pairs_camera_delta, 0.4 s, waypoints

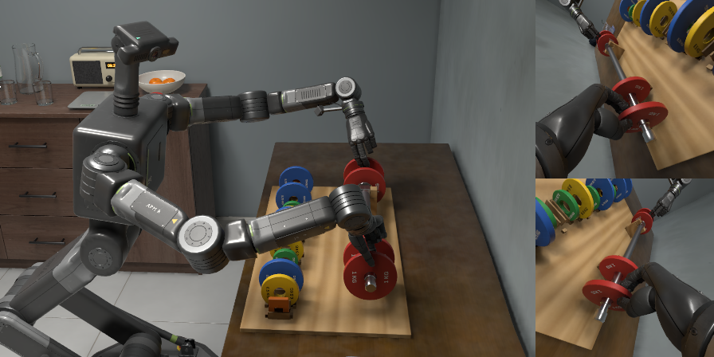R 231 181 1514, 37 85 37, 9 -44 90, 5, tips 15 37 124, 24 56 126, 6 58 125, -10 43 56, -22 42 51. L 288 -50 1999, 36 87 34, 12 -41 91, 5, tips 15 -36 123, 24 -56 125, 7 -57 126, -10 -43 56, -22 -42 51. Base. Camera 951, -3 -91 -42

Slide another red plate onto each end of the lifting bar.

R: position x=+2 y=-16 z=+26 rotation rx=+0.0 ry=+0.1 rz=-0.2 grip=-5 thumb thumb_x=+9 thumb_y=+51 thumb_z=-38 index index_x=-7 index_y=-30 index_z=-17 middle middle_x=-2 middle_y=-27 middle_z=-18 ring ring_x=+0 ring_y=+0 ring_z=+0 little little_x=+1 little_y=-1 little_z=+0 | L: position x=-5 y=+11 z=-32 rotation rx=-0.1 ry=+0.1 rz=-0.1 grip=-5 thumb thumb_x=+8 thumb_y=-49 thumb_z=-35 index index_x=-7 index_y=+30 index_z=-19 middle middle_x=-3 middle_y=+27 middle_z=-18 ring ring_x=+0 ring_y=+0 ring_z=+0 little little_x=+0 little_y=+0 little_z=+0 | base forward=+0 left=+0 turn_left=+0.0
